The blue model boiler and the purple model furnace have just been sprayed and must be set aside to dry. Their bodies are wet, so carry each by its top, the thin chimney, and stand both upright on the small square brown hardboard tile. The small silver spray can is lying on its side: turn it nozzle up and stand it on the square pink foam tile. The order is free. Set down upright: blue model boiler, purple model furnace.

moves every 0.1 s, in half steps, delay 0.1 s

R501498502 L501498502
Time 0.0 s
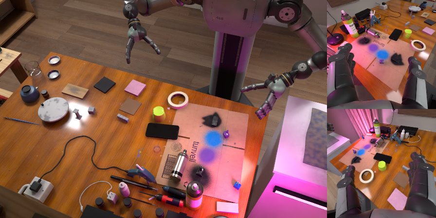C554 R468734504524546414403505475126t500425645i523574647m500574647r477574647e465747620 L585748439417549472471507596126t500576645i523426647m500426647r477426647e694751497

Li500498499r500498499
Li500490495r500490495
Li500486493r500486493
Li500480489r500480489
Li500484491r500484491
Li500487491r500487491
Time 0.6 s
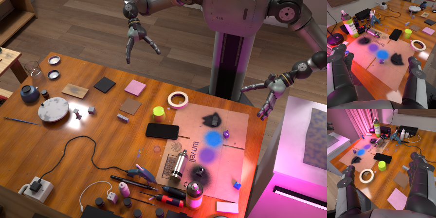C554 R468734504524546414403505475126t500425645i523574647m500574647r477574647e465747620 L585748439417549472471507596126t500576645i523410638m500426647r477410638e694751497

Li500491492r500491492
hold
hold
L501500497501498502500t500496500m500504500
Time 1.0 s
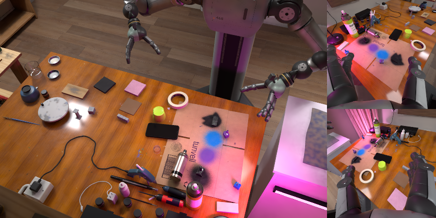C554 R468734504524546414403505475126t500425645i523574647m500574647r477574647e465747620 L585748439417549472471507596126t500576645i523399630m500426647r477399630e694751497

L498502492501494502500t500493500m500508500
L491508478503488505500t500490500m500510500
L485512460503480510500t500489500m500510500
L480518441505472511500t500490500m500510500
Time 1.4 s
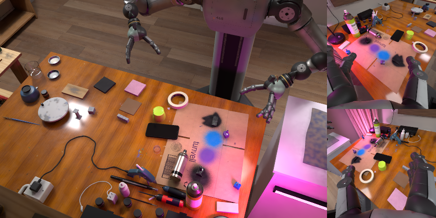C554 R468734504524546414403505475126t500425645i523574647m500574647r477574647e465747620 L584749436418547469467505594118t500569645i523398629m500434647r477398629e692753498

L476524427508464512500t500492500m500511500
L472526416512460510500t500494500m500511500
L472528409515456508500t500494500m500511500
L470530406515456504500t500494499m500511500
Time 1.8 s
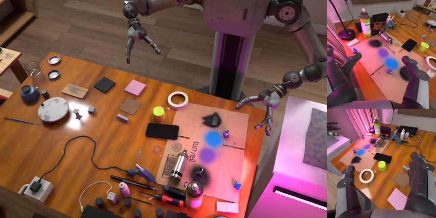C554 R468734504524546414403505475126t500425645i523574647m500574647r477574647e465747620 L579754420424544452445496583095t500559646i523398629m500446647r477398629e683761496

L472532405515458499500t500493499m500511500
L473530404515460495500t500492499m500512500e409512449
L475532403515462490500t500492500m500512500e384518454
L475536403515462486500t500491500m500512500e369518463
